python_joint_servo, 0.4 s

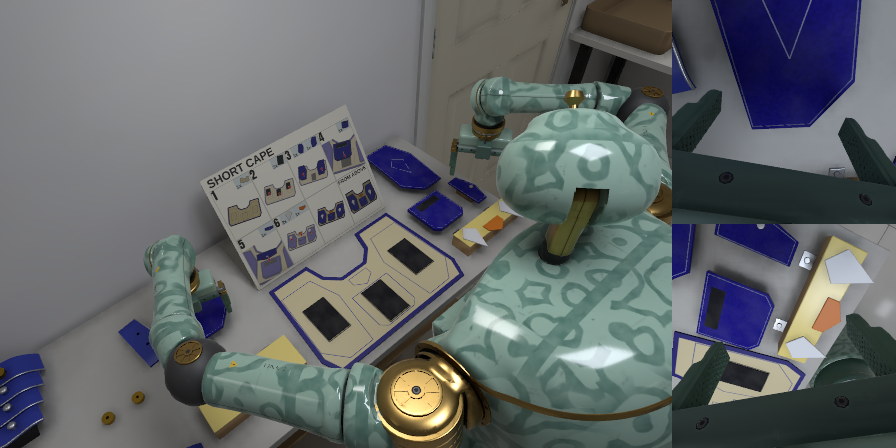R joints 95 70 -82 117 128 -115 -41, 433 -337 968, 0 0 -100, -82 -57 0, 110. L joints 91 41 -94 60 118 -95 32, 607 359 861, -1 0 -100, -28 -96 0, 110. Torso joints 285. Base. Camera -51 420 1746, 56 -38 -74, -63 -78 -8
right.servo_j([1.658, 1.223, -1.434, 2.034, 2.242, -2.004, -0.709])
right.gripper.move(0.110)
left.servo_j([1.594, 0.714, -1.640, 1.042, 2.059, -1.655, 0.551])
left.gripper.move(0.110)
torso.move(0.285)
base.move(0.000, 0.000, 0.000)

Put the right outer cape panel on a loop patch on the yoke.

left.servo_j([1.565, 0.704, -1.637, 1.024, 2.034, -1.622, 0.531])
